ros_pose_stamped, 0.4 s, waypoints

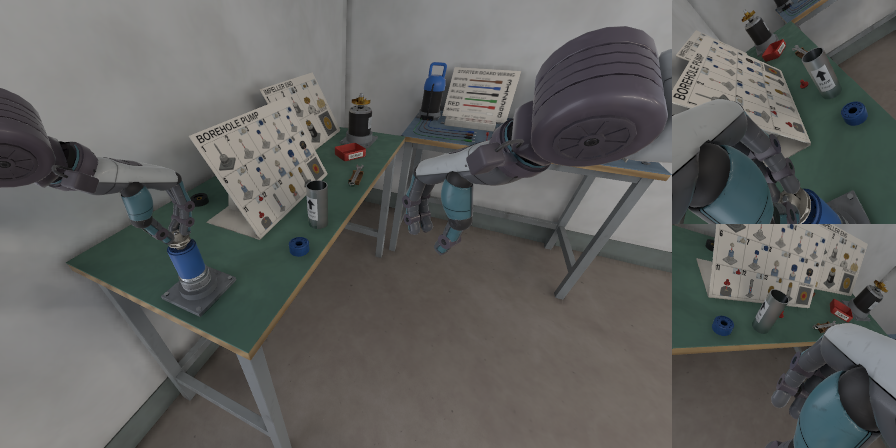R 614 -121 212, -1 1 -100, 91 42 0, 34, tips 21 31 153, 34 85 155, 9 85 154. L 640 339 170, 5 -1 -100, -96 28 -5, 7, tips 21 -44 153, 33 -72 154, 9 -71 154. Base. Camera 252 6 493, 80 6 -60, 7 -100 0
right_pose: {position: {x: 0.6143, y: -0.1211, z: 0.2115}, orientation: {x: -0.538, y: -0.843, z: -0.001, w: 0.004}}
right_gripper: {position: 0.0337}
right_thumb: {thumb_x: 0.0213, thumb_y: 0.0308, thumb_z: 0.1531}
right_index: {index_x: 0.0336, index_y: 0.0851, index_z: 0.1546}
right_middle: {middle_x: 0.0087, middle_y: 0.0848, middle_z: 0.1541}
left_pose: {position: {x: 0.6400, y: 0.3395, z: 0.1705}, orientation: {x: -0.601, y: 0.799, z: -0.019, w: 0.016}}
left_gripper: {position: 0.0070}
left_thumb: {thumb_x: 0.0213, thumb_y: -0.0445, thumb_z: 0.1526}
left_index: {index_x: 0.0334, index_y: -0.0723, index_z: 0.1543}
left_middle: {middle_x: 0.0089, middle_y: -0.0714, middle_z: 0.1538}
base: {forward: 0.0000, left: 0.0000, turn_left: 0.000}

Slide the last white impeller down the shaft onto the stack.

right_pose: {position: {x: 0.6143, y: -0.1210, z: 0.2116}, orientation: {x: -0.532, y: -0.847, z: -0.003, w: 0.005}}
right_gripper: {position: 0.0340}
right_thumb: {thumb_x: 0.0212, thumb_y: 0.0309, thumb_z: 0.1531}
right_index: {index_x: 0.0334, index_y: 0.0856, index_z: 0.1547}
left_pose: {position: {x: 0.6400, y: 0.3396, z: 0.1575}, orientation: {x: -0.601, y: 0.799, z: -0.019, w: 0.016}}
left_gripper: {position: 0.0000}
left_thumb: {thumb_x: 0.0216, thumb_y: -0.0450, thumb_z: 0.1521}
left_index: {index_x: 0.0335, index_y: -0.0718, index_z: 0.1536}
left_middle: {middle_x: 0.0090, middle_y: -0.0712, middle_z: 0.1531}
base: {forward: -0.0005, left: -0.0004, turn_left: 0.001}
